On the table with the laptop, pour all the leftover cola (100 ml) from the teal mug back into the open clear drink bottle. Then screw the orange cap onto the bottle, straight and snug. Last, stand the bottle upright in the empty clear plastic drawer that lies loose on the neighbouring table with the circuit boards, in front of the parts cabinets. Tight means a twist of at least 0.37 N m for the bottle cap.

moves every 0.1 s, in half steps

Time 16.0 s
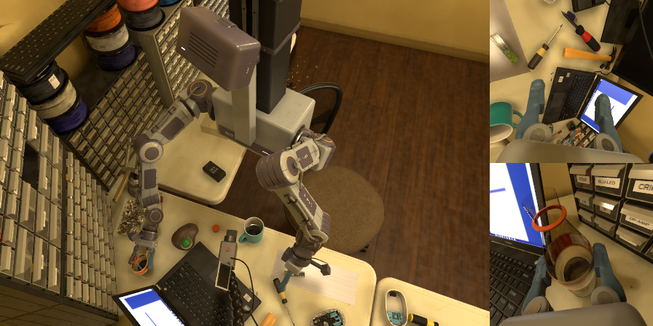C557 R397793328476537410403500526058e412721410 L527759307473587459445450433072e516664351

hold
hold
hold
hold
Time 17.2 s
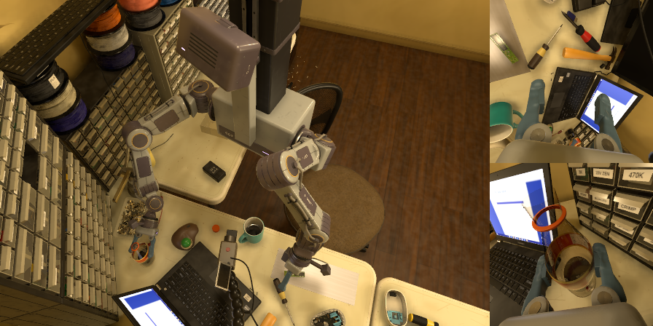C557 R400781337476538411403499526058e404707415 L527759307472587459445450433072e517664351

R566450605499486499500
R581464607499482499500e478476542
R585478600499480499500
R580486587497480500500
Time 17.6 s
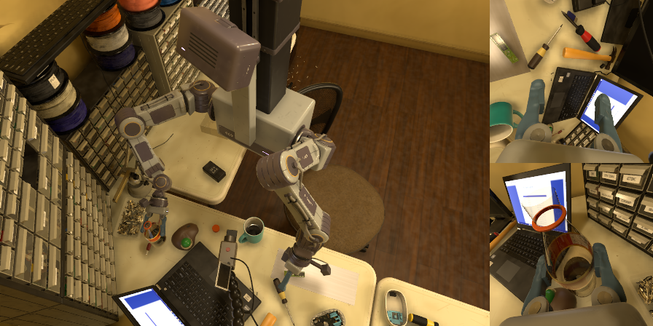C557 R411774354484539409402500517058e400701422 L527759307472587459445451433072e517664351

R565492568497484500500
R547494549497488500500
R528496529
hold
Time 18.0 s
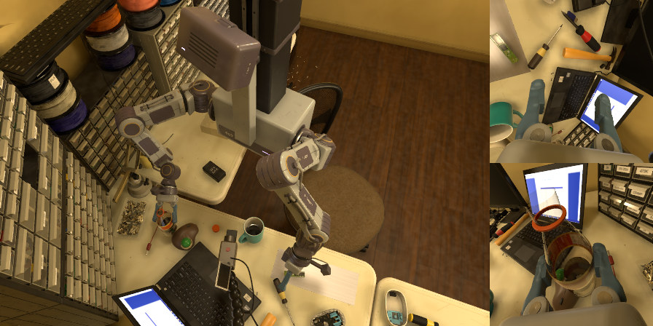C557 R420773363491538408400500510058e399703425 L527759307472587459445451433072e516664351

hold
R501500501
hold
hold
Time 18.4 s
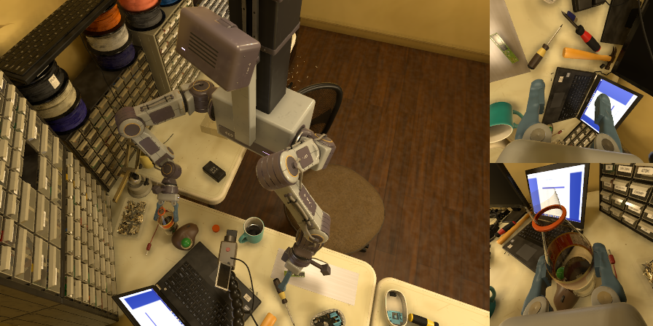C557 R421773364491537408400500509058e399704425 L527759307473587459445450433072e516664351

B496499497
B486495490
B472490479
B459485469
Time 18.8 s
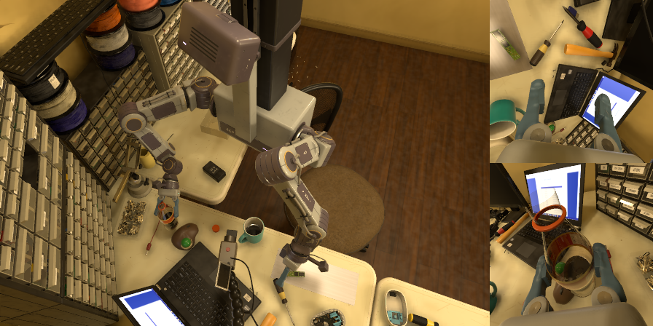C557 R420773372489537408401500512058e400704434 L525759311471587459443450435072e516664357

B450482462
B445481460
B446481460
B453483464
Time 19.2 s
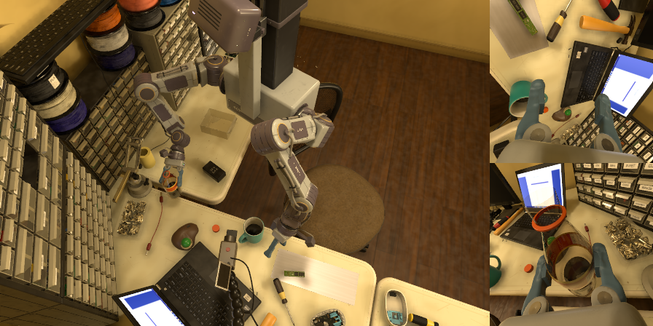C557 R421773406478538410403500524058e408704470 L518759334467587463436451441072e513664380

B463487472
B476492482
hold
hold
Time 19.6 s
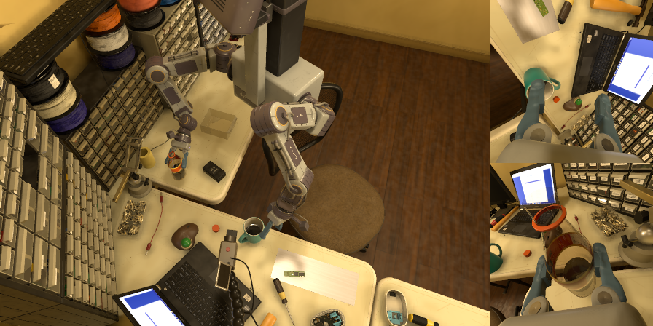C557 R423773424473538411404500529058e413704487 L515759346465587465432451445072e513664391

hold
hold
hold
hold
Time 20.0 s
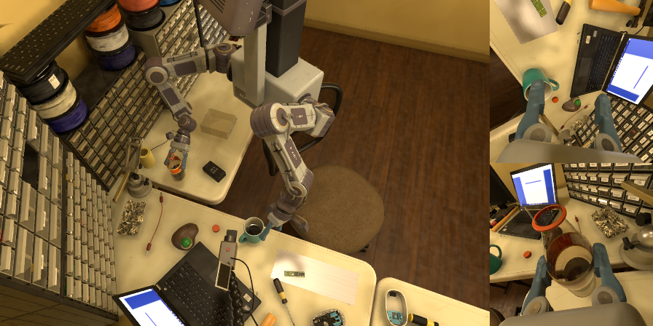C557 R422773422473537411404500529058e413704486 L515759345465587465432451445072e513664390

R501500498 L498500499
R511502497500496500500 L492508505505502496500
R525506494500490500500 L482518510508504491493e492502509
R550512486500482500500 L464532518513506487500e491502511
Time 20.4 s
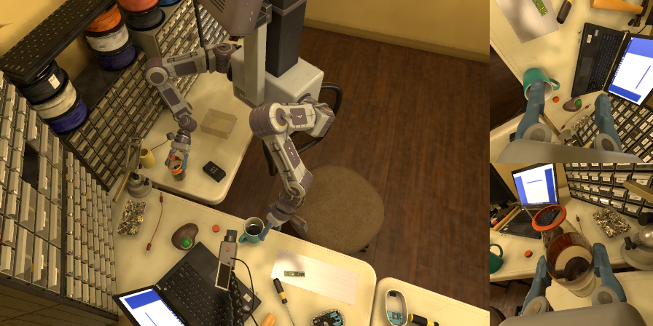C557 R423774422474537411404500528058e413704486 L514760345466588467431453445072e513664391

R575520480500472500500 L447546526517506484500e490504508
R601528472500462500500 L428564534517506484500e487514502
R619532469500456500500 L416578538517502484500e485524493
R622532468500454500500 L416580538e486532485
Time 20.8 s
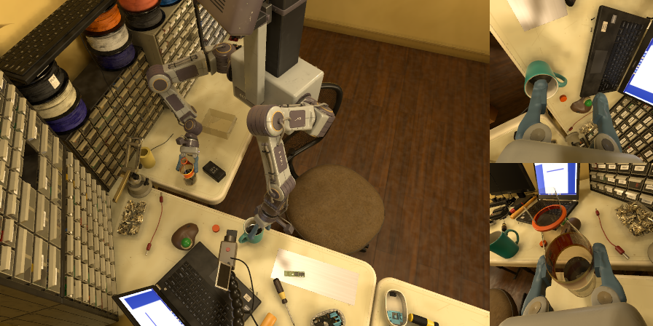C557 R437777418490537408401500511058e415709480 L504769350473593476426464444065e511666391

R613528472500458500500 L427572533506494494500e491532480
R588522478500466500500 L443556524501492498500e489530484
R563516484500476500500 L460540516497492501500
L478524510
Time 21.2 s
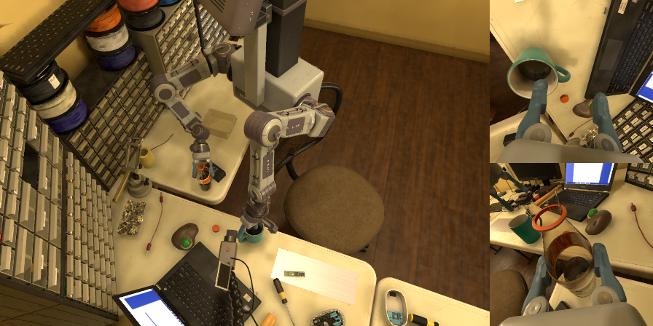C557 R453781414509537408400500491058e419714473 L494779354476594477427467440065e509671389

R516504496
L496506502
hold
hold
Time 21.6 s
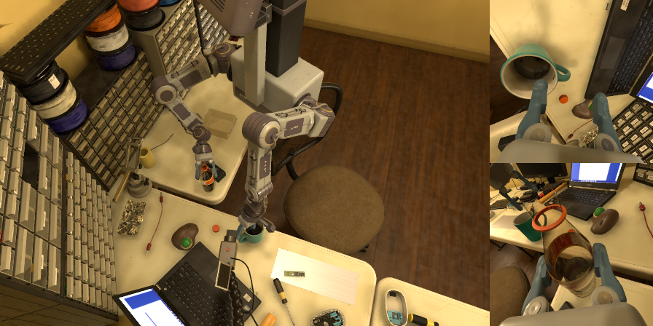C557 R455782413511537408401500488058e419714472 L493781355476594476428466440065e508672389

hold
L500506500504498498500
L497516501506498494500
L496534502512498488500
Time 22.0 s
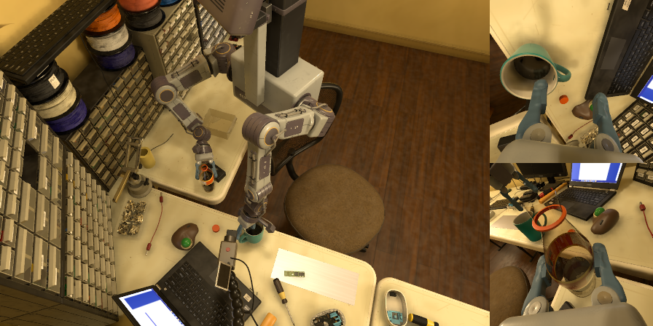C557 R455782413511537408401500488058e419714472 L493782355477595477428468439065e508673389

L495548504517500484500
L495558501521500480500
L496564500522500478500
L498564499523500477500
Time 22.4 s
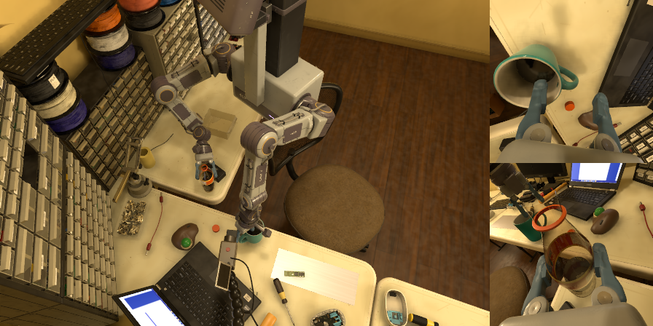C557 R455782414511537408401500488058e419714472 L492790355487598487425481436065e506680385

L498562499522500478500
L500552500519500481500
L498540499514500485500
L498526499
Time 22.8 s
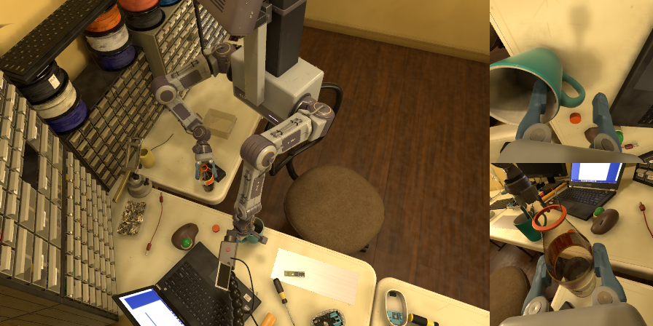C557 R455782413511537408401500488058e419714472 L492799355498600498424497435065e506690382

L498514499505500496460
L500506500503500499460
L500502500503500499460
L500502500500500500460
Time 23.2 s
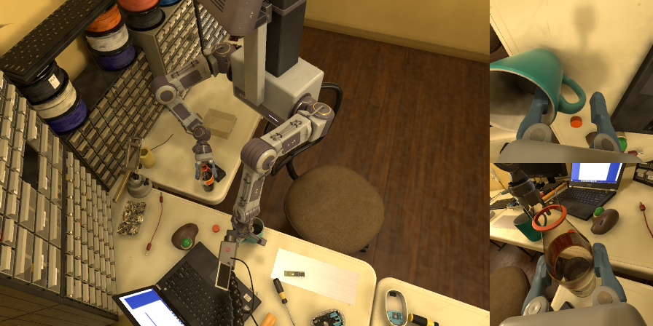C557 R455782413511537408401500488058e419714472 L492801355500600500424500435053e506692381

L500502500500500500460
L500500500500500500460
L500500500500500500490
L500500500500500500490
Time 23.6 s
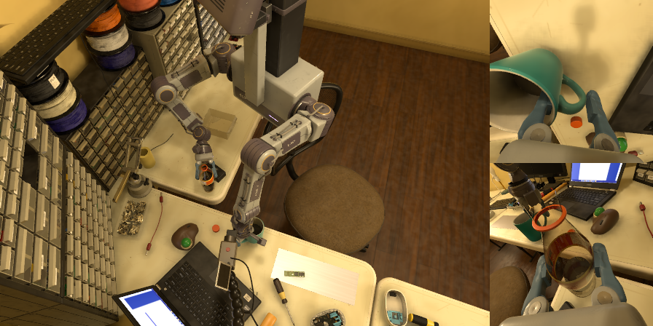C557 R455782413511537408401500488058e419714472 L492801355500600500424500435041e506692381

L500500500500500500490
hold
hold
hold
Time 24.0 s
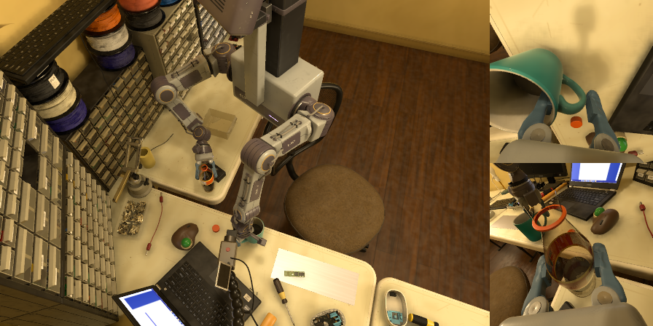C557 R455782413511537408401500488058e419714472 L492801355500600500424500435041e506692381

hold
L500494500
L499488502
L498474508
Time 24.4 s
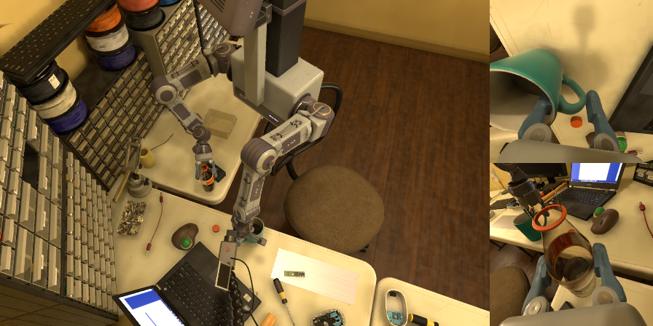C557 R455782414511537408401500488058e419714472 L492801355499600500424500435041e506692381

L495458516
L492442528501502498500
L485428540501506498500
L477420547501512498500
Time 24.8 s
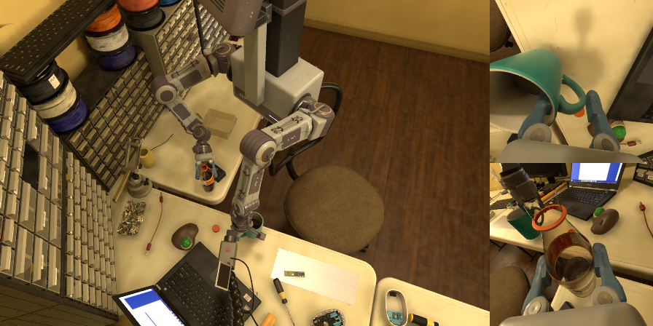C557 R455782414511537408401500488058e419714472 L491793359499600500423499436041e505684384

L465416547501520498500e503430542
L449412546503532499500e511432537
L434408544501542503500e518434532
L420404543498548508500e521436531
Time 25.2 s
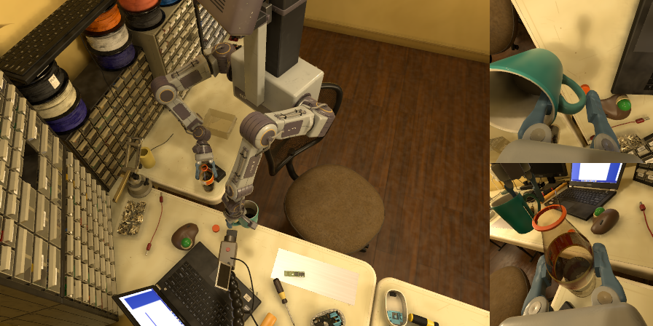C557 R455782414511537408401500488058e419714472 L484780366499600500415499448041e506672391

L410406544494548517500e526440527
L403406544490548529500e526442530
L399410547488550539500
L396412549489550549500
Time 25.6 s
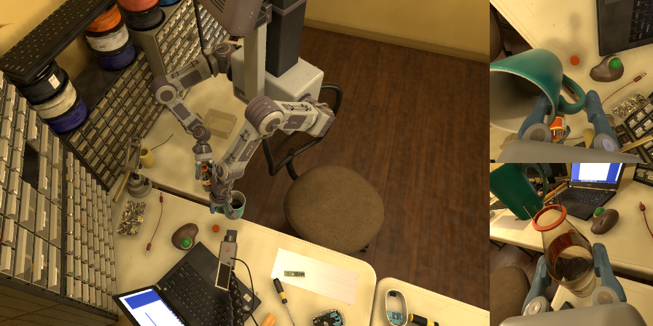C557 R455782414511537408401500488058e419714472 L469765373486599497405485473041e510663396

L395416554493552554500
R504498493499500497500 L399424556496550556500
R508498484500500493500 L404434554497546555500
R514498469498500487500 L409444555500542554500
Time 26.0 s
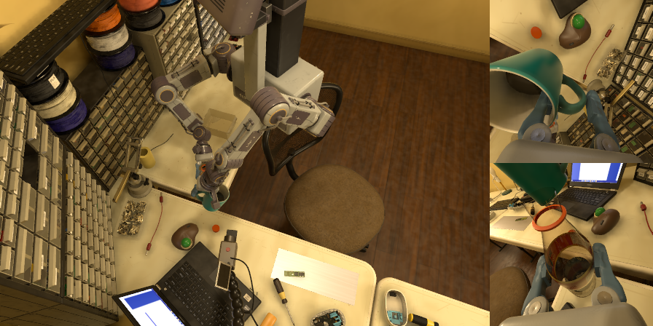C557 R455782413511537408401501488058e420714471 L453753382457590501410457500041e514658398

R522496455496500484500 L413452551503538553500
R529494440495500478500 L420460543506532548500
R536494428493500473500 L430468535506524544500
R537494424494500471500 L446476524505514534500
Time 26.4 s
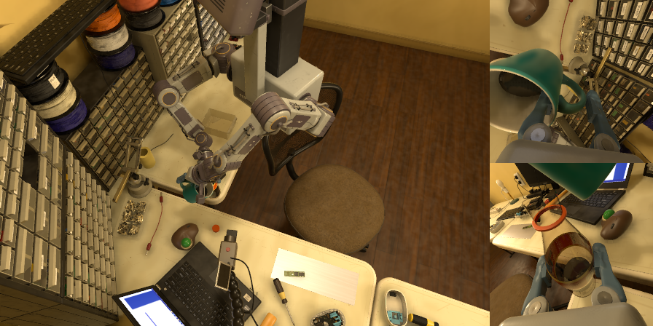C557 R459781404515533407401512488058e422716467 L440747389435575513426434514041e514660394

R538492422494500471500 L462484517504508524500
R540492422494500471500 L479492508503504514500
R540492422493500470500
R537492427494500471500
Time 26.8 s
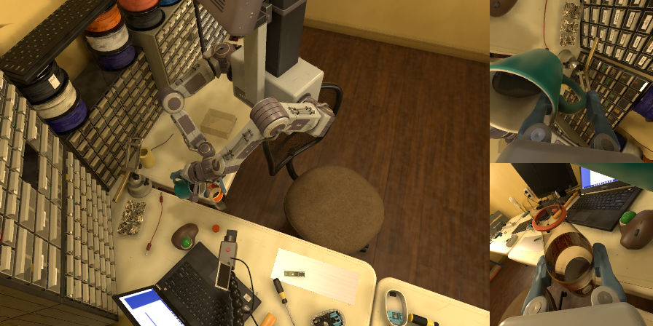C557 R465781393520528406404525487058e427719462 L435745392429568517434427515041e513663392

R532494435494500475500
R524494449495500481500
R517496464497500486500
R510496480
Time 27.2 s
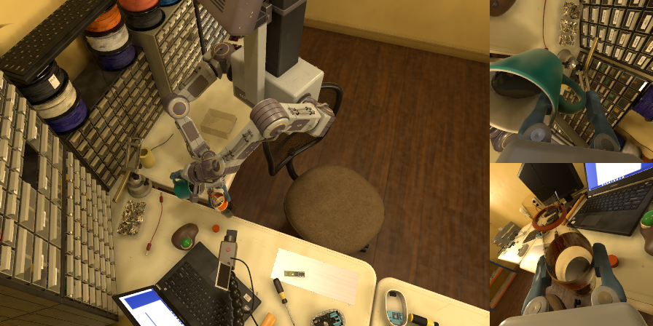C557 R470780383523521405408538486058e431722459 L435745392428567517434426515041e513663392

R503498490500500496500
hold
hold
hold
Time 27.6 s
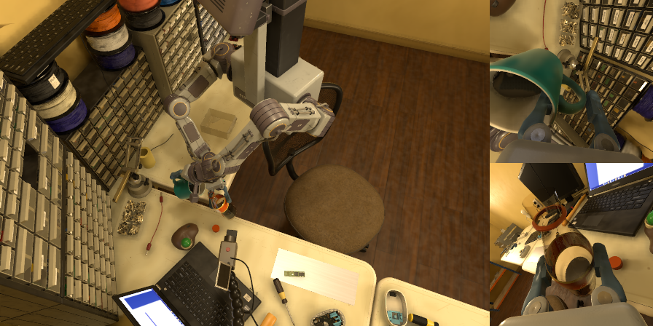C557 R470780382524521405409540486058e431722458 L435745392428567517434426515041e513663392

hold
hold
hold
hold
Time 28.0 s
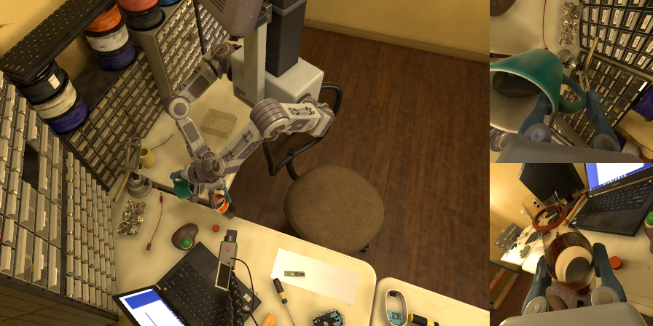C557 R470780382524521405409540486058e431722458 L435745392428567517434426515041e513663392

R499500497
hold
L499498497
R500498500
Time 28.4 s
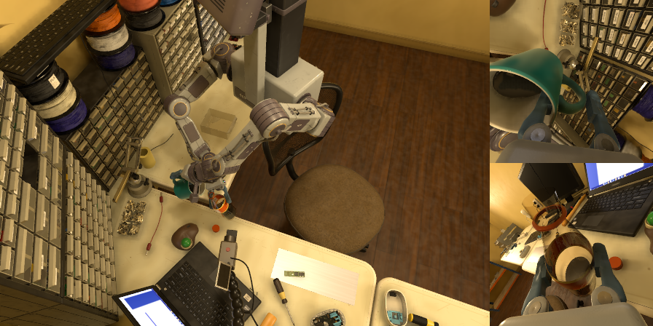C557 R470780381524521405409540486058e431722458 L435745392428567517434426515041e513663392

hold
L500498500
hold
hold
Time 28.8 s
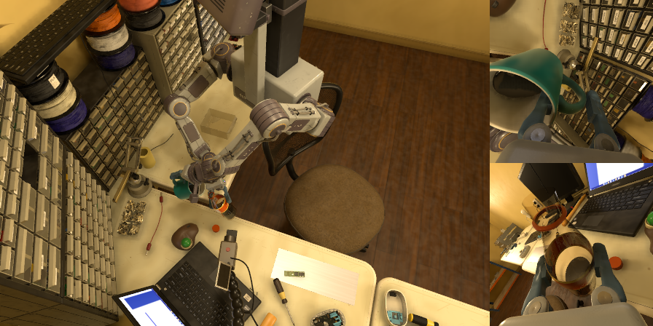C557 R470780381524521405409540486058e431722458 L435745391428567517434426515041e513663392

hold
hold
hold
hold
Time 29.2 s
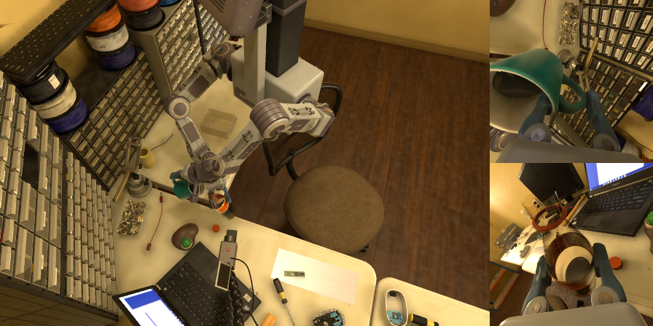C557 R470780381524521405409540486058e431722458 L435745391428567517434426515041e513663392

hold
hold
L503496499501500503500
L505496499501500505500
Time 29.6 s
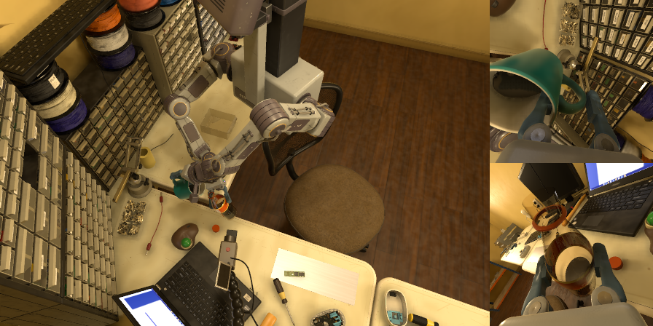C557 R470780381524521405409540486058e431722458 L435745392428567517435426515041e513663392

L513496498502500508500
L518494497503500514500
L523494497504500516500
L524492496504500521500
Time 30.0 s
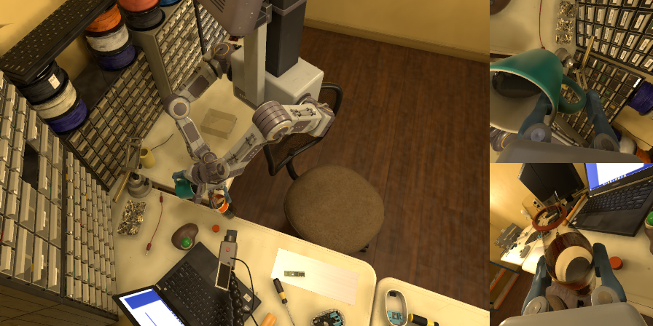C557 R470780381524521405409540486058e431722458 L437745391424562518440421514041e515663389

L522494495505500522500
L521494496505500522500
L519494495506500520500
L516492496505500519500
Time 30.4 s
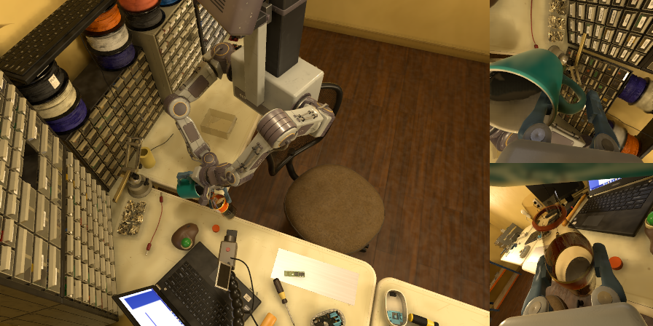C557 R470780381524521405409540486058e431722458 L441744391417552520450414511041e518665384

L512490496504500516500
L509490496502498515500
L508492498503500514500
L508492498503500514500
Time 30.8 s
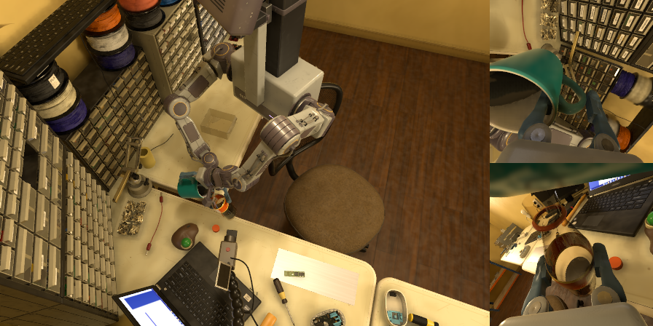C557 R470780381524521405409540486058e431722458 L442743390412544520457410510041e520667380

L507492497503500511500
L507494497502500508500
L504494498502500508500
L503496499
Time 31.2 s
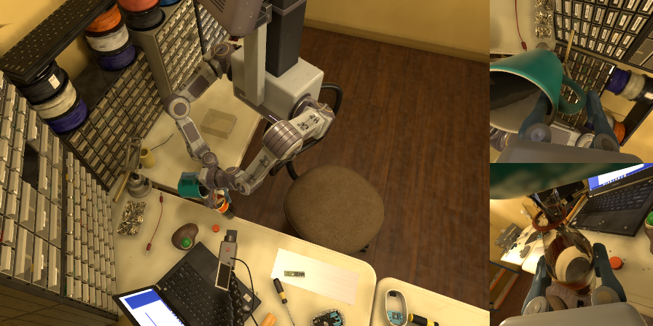C557 R470780381524521405409540486058e431722458 L444742390410539521462408508041e521669377

L503496499501500505500
hold
L503496499502500504500e498504499
L503496499502500504500
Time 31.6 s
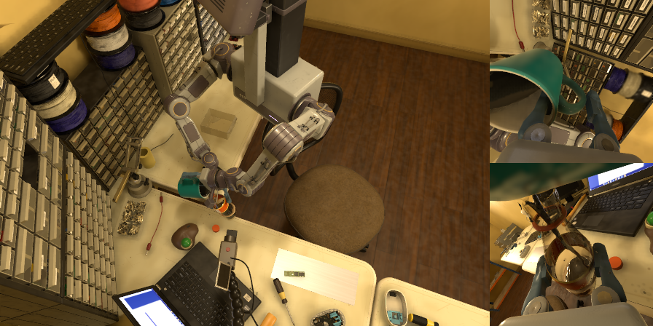C557 R471780381524521405409540486058e431722458 L444741390409536521465407508041e522670376

hold
L501496498500500504500
L501496498500500504500
L503496499
